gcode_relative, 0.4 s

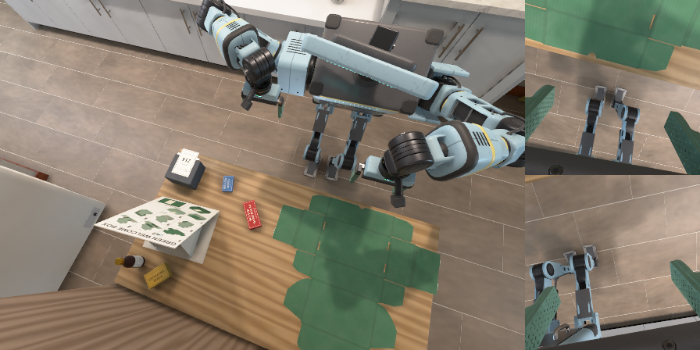R 303 -309 1047, 0 0 -100, 0 -100 0, 110. L 491 87 1087, 0 0 -100, 0 -100 0, 110. Base. Camera 780 -110 1771, -31 -17 -94, -30 95 -7

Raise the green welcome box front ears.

M100 (base) 17.0 59.1 -0.6
